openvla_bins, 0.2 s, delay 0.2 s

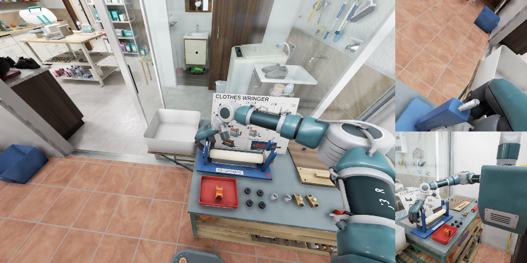R 41 76 656, 13 72 69, -98 0 19, 20, tips 14 28 124, 21 63 125, 3 63 125, -12 87 125, -25 89 108. Base. Camera 636, 0 -69 -72

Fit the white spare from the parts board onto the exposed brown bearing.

128 128 128 128 128 128 55 127 118 130 128 133 130 128 131 129 128 125 128 128 127 129 128 128 128
